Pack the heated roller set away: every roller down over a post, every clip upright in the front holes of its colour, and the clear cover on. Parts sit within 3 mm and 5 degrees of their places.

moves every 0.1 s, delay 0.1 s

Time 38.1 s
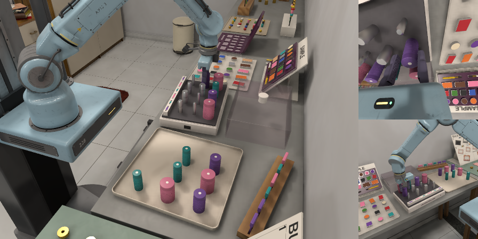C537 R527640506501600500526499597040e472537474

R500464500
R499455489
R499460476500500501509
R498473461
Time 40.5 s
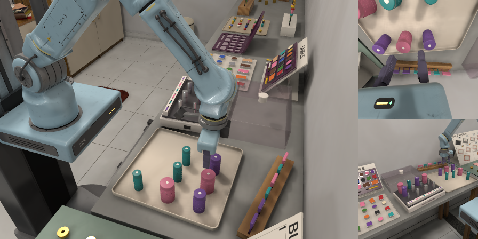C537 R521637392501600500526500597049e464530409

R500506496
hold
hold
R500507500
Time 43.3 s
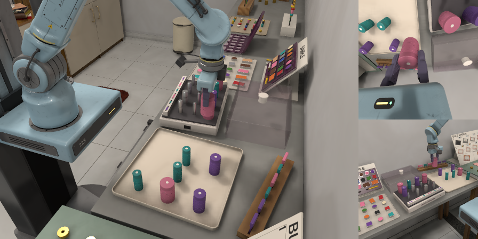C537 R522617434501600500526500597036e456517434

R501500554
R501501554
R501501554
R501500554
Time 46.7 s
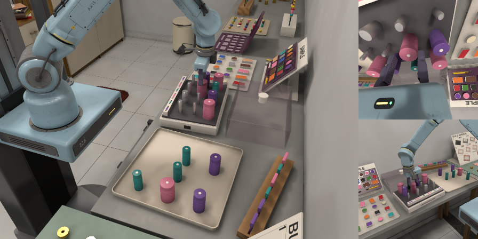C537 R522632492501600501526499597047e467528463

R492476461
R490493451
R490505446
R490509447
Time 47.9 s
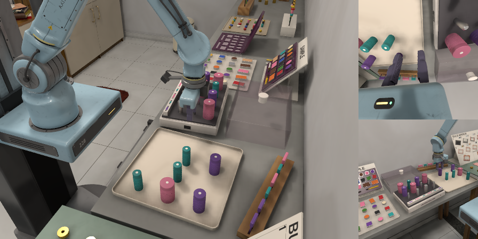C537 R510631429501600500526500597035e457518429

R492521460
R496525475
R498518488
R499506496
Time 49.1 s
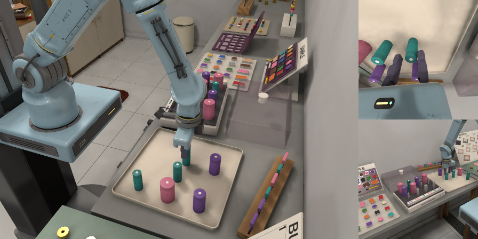C537 R506649410500600500526500597033e465528417

hold
hold
hold
hold
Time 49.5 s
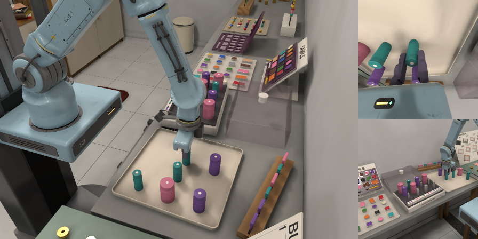C537 R507651410501600500526500597023e466529417

hold
R500484500
R500465502
R501452507e471473507
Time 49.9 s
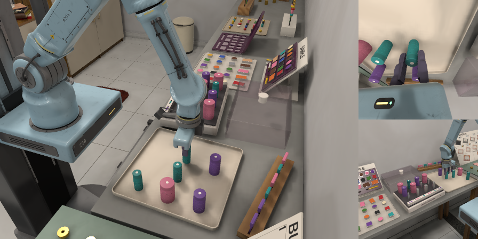C537 R507646410501600500526500597022e465527417

R503450513
R504453523
R506458533
R508467542
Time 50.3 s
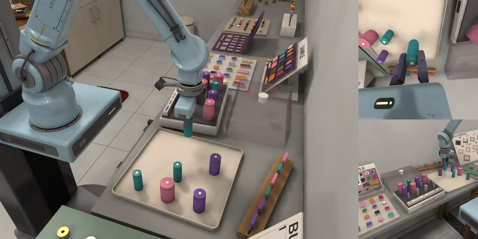C537 R508625418501600500526500597022e452516423

R508478547
R509486552
R510494553
R510497554
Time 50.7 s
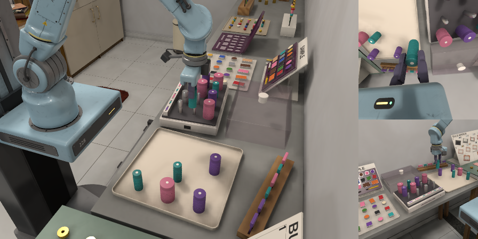C537 R511616439501600499526500597022e449512433

R510498555
R509499554
R509502553
R508511544
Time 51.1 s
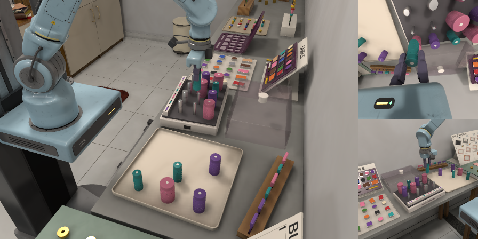C537 R516615463500600500526500597022e453514444

R506518532
R503514516
hold
hold
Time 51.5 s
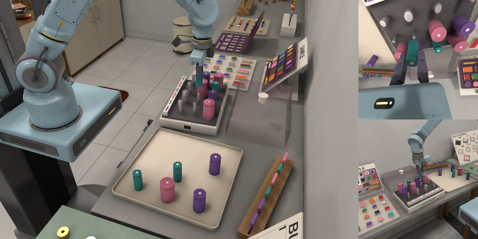C537 R518621474500600500526500597022e458518451

hold
R500510500499500499500
R500519499
R500522500
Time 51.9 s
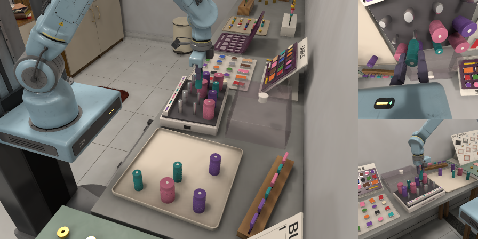C537 R517623474501600499526500597022e459518451

R500520499
R500524500
R500528500
R500525500
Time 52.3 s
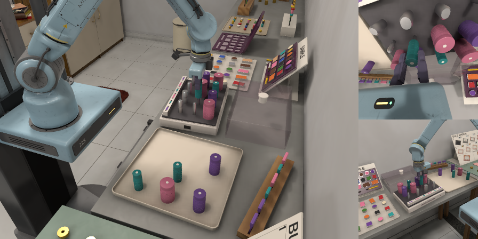C537 R518634474501600499526500597022e464523453

R500516500
R500508500
hold
hold
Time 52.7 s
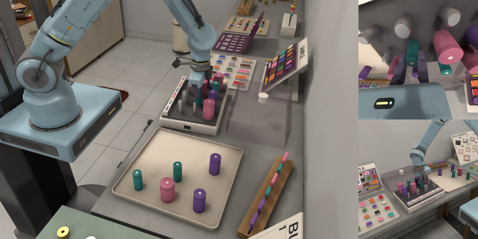C537 R518640474501600499526500597022e468527454

hold
R500500500500500500510
hold
hold
hold
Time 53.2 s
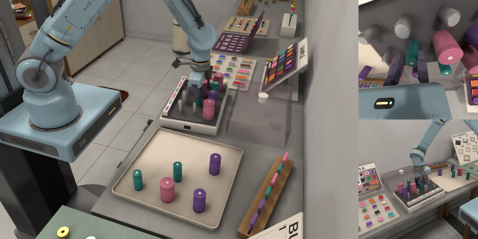C537 R518640474501600499526500597033e468527454

hold
hold
R500482501
R499464500
R496456490
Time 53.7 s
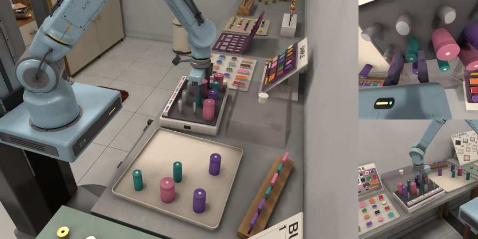C537 R518635474501600499526500597033e467525454

R494462477500500500503
R492476461500500500503
R489492451
R489504447
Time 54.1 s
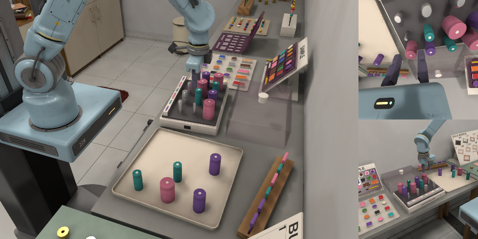C537 R515621462502600499526500597036e456516447

R489509448
R489511447500500501500
R489512447
R489512448
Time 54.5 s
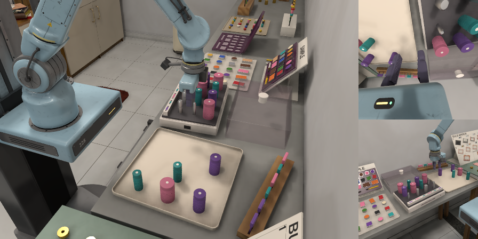C537 R510625439501600499526500597036e454514436

R488512447e498504468
R489511448500500500500e497505467
R489511448e497506470
R489512448500500500500e499507471
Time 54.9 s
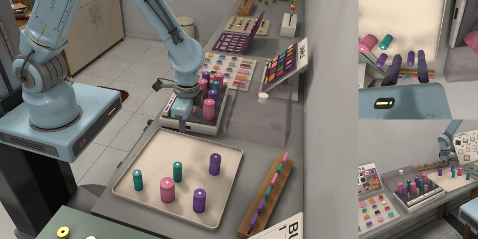C537 R505630416501600499526500597036e453516423

R489515450
R492521462
R495525475500500500500
R498517488
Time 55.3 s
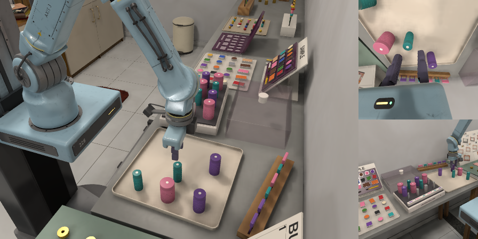C537 R501638397501600500526500597036e453520410

hold
hold
hold
R500507500
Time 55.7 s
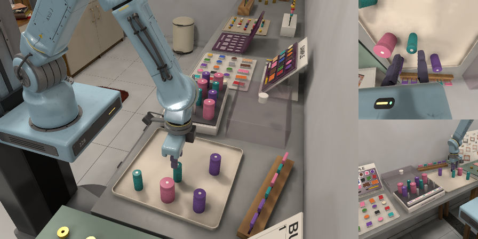C537 R500641395501600500526500597036e455523407

R500515500
R501521500
R500522500500500500464
R500515499
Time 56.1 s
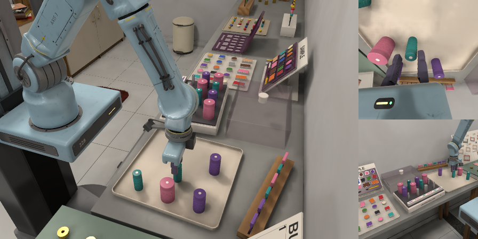C537 R500648395501600500526500597036e459526406

R499506499
R499501499
hold
hold
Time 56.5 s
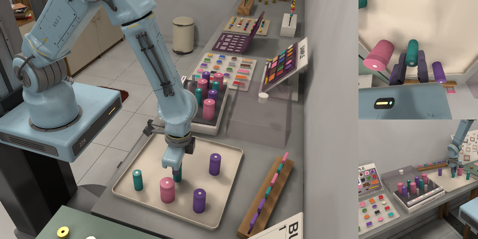C537 R500651394501600500526500597023e461529405

hold
hold
R501483501
R501464502
R501452507
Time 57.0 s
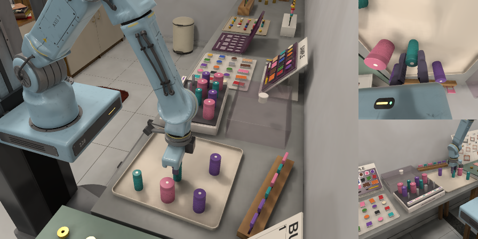C537 R500648394501600500526500597022e459527406

R503449514
R505452524
R507459533
R509468542
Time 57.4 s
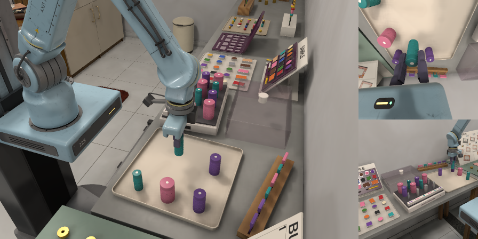C537 R501627400501600499526500597022e448515414

R510478548
R511488551
R512494554
R512497554501500499500
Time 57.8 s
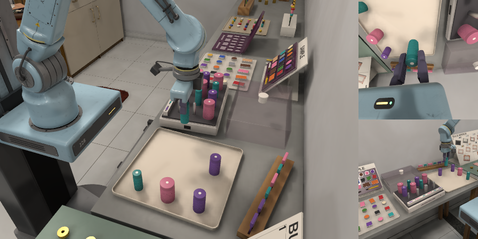C537 R506616421501600499526500597022e445511426

R511498553
R511499554
R511502553
R509511543
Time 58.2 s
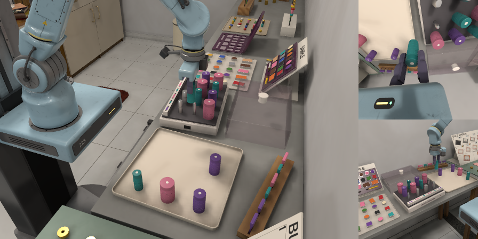C537 R511615445502600500526499597022e448511436

R507518531
R504514516
hold
hold
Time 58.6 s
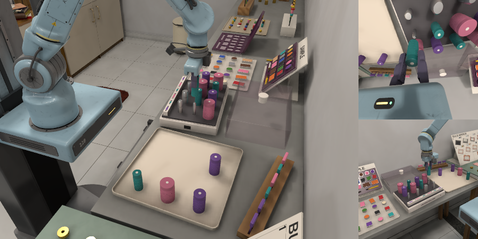C537 R514621459501600500526499597022e455515442

hold
R500509500
R499519499500500499500
R500522499
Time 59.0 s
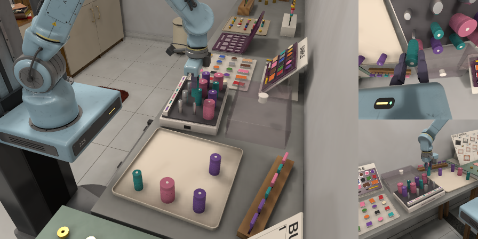C537 R514622459502600501526499597022e455515442

R500520500
R500524500
R500528500
R500524500
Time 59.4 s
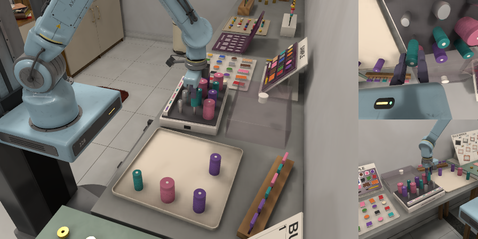C537 R514632459502600501526499597022e461519443

R500517500
R500508500
hold
hold
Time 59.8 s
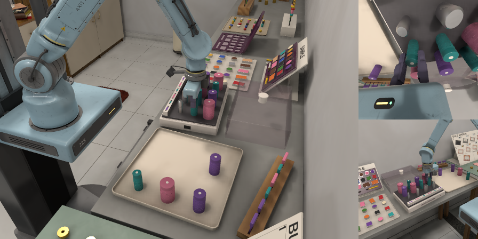C537 R514640459502600501526499597022e466523444

R500500500499500500510
R500500500
R500500500500500500500
hold
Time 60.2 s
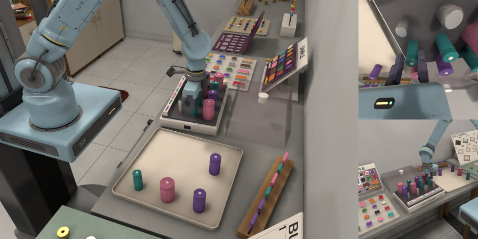C537 R514640459502600500526499597033e466523444

hold
hold
R500482501
R499464500e478482492
R493457491
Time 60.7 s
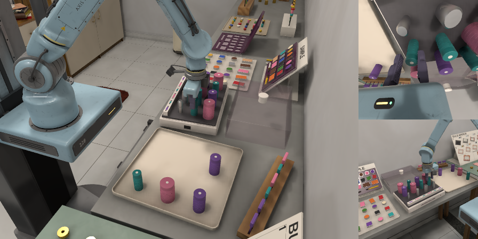C537 R514637459502600500526499597033e464522444

R487462479500500501503
R480476466500500501503
R475492456
R474504452
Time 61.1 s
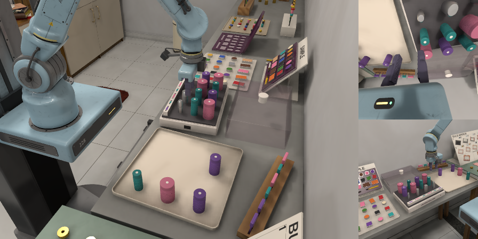C537 R508622450502600500526500597036e451513438

R474509453
R474512453
R474512453
R474511452
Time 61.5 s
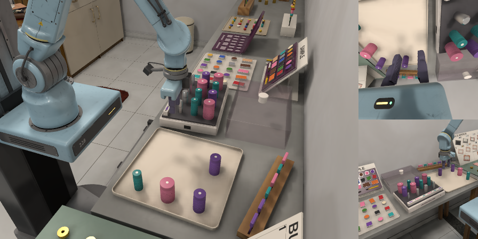C537 R497625429502600500526500597036e445510428

R474511452500500501500
R475511454
R474512453
R474512453
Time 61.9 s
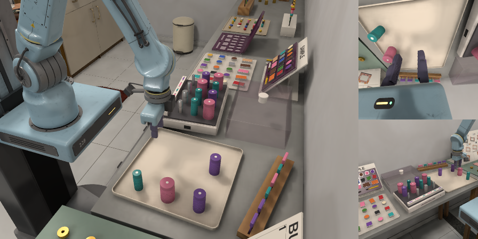C537 R485630408501600500526500597036e441511418

R475515454
R481521465
R488525477
R494517489
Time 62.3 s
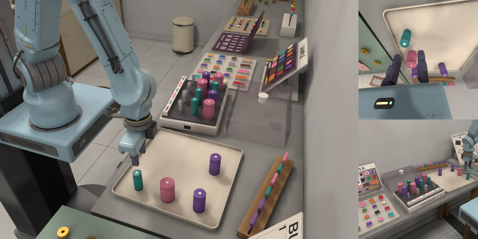C537 R475637390501600500526500597036e439514405

hold
hold
hold
hold
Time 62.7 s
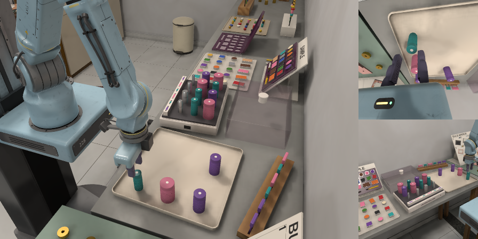C537 R473641387501600500526500597036e441517402

hold
R500508500
R500516500
R501521500
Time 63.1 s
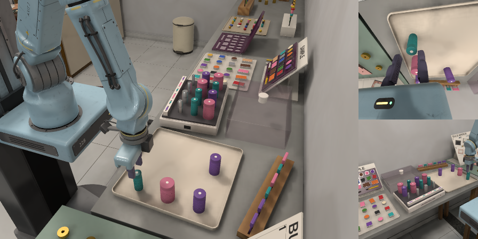C537 R473644387501600500526500597036e442517402

R500522500500500501464
R500515499
R500506498
hold
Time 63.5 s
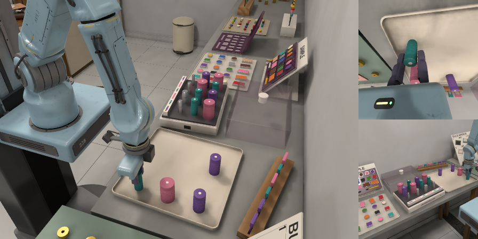C537 R474651387500600500526500597023e448523399

hold
hold
hold
hold
R500482501
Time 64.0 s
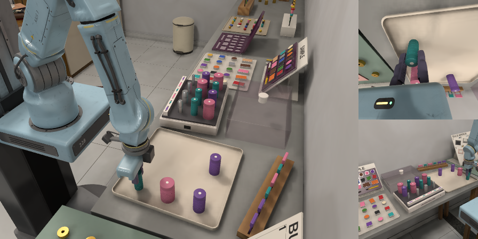C537 R474651386500600500526500597022e449523398

R501463503
R502451509
R506450516
R509454526500500500500
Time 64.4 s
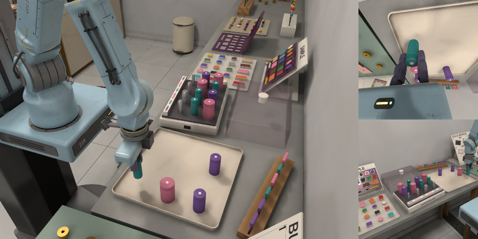C537 R474637388500600500526500597022e439514405

R512459534
R514469541
R516476546
R517482550
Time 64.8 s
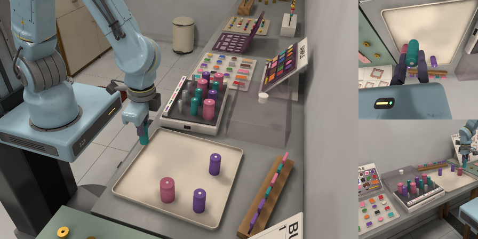C537 R479620402500600499526501597022e429506420

R517487550
R517492551
R518495553
R518498552e512503511
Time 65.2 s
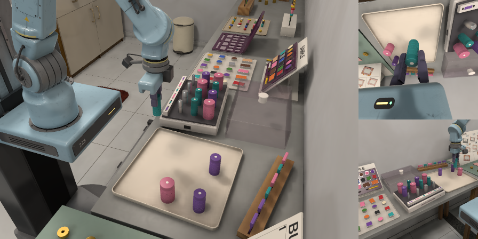C537 R486613425500600499526501597022e429504430

R518500552e515505510
R517501552e518506513
R518501553e520506515
R517502552
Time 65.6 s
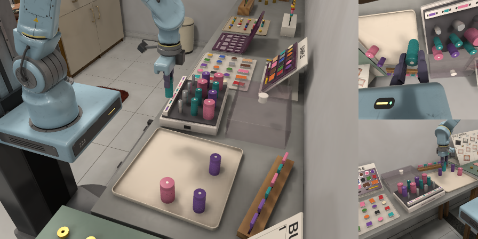C537 R494613448500600500526500597022e436506435

R518502552
R518502553
R517501551
R518501553
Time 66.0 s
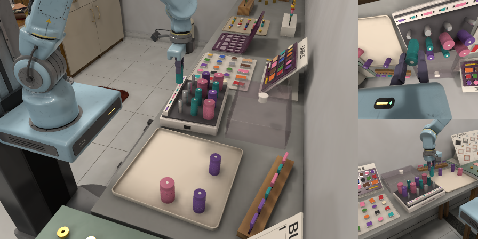C537 R502614471500600500526500597022e446510443

R518502553
R518504552
R517506551
R514514541
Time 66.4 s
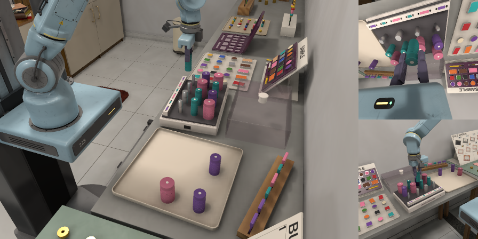C537 R510614495500600500526500597022e456517455

R510520531
R506515516
R502505505
hold
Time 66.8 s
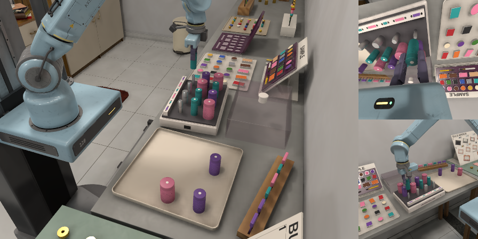C537 R514621509500600500526500597022e463524464

hold
R501509499
R501517499
R501521499
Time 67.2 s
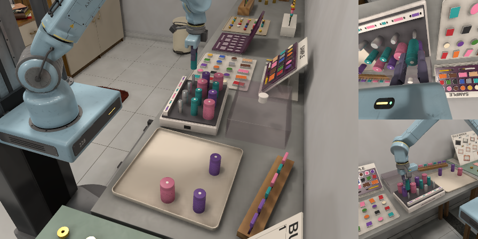C537 R514622508500600500526500597022e464525464

R500521499
R499525500
R500528499500500500500e513514502
R500524500
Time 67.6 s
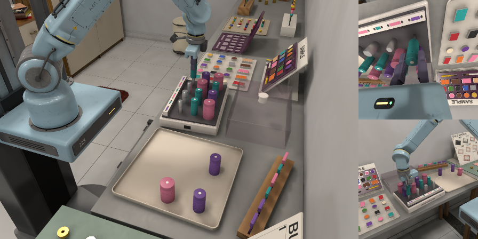C537 R514632508500600500526500597022e468529466

R500516499
R500508500
hold
hold
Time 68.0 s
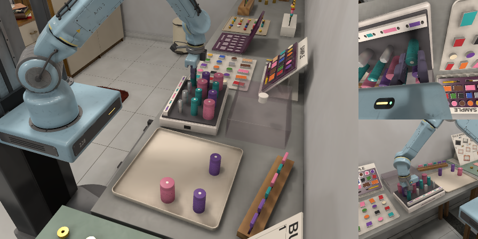C537 R514640508500600501526499597022e471533466

R500500499500500500510
hold
hold
hold
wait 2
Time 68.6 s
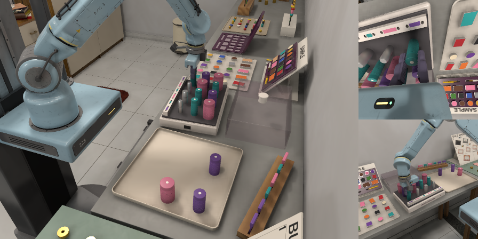C537 R514640508500600501526499597026e471533466

hold
hold
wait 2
R501482500
R501464499
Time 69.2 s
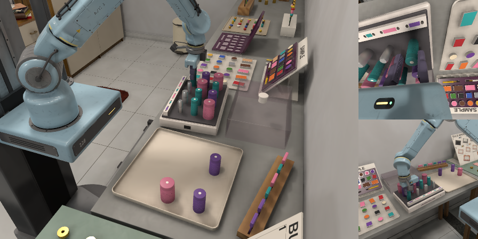C537 R514639508500600501526500597032e471533466

R501456490
R503461477500500500509
R505475462
R505490451
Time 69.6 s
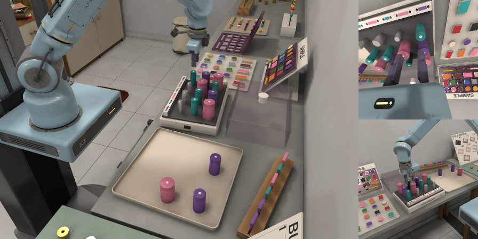C537 R516622501501600500526499597032e464524460

R507502447
R507507447
R506508447
R506508446
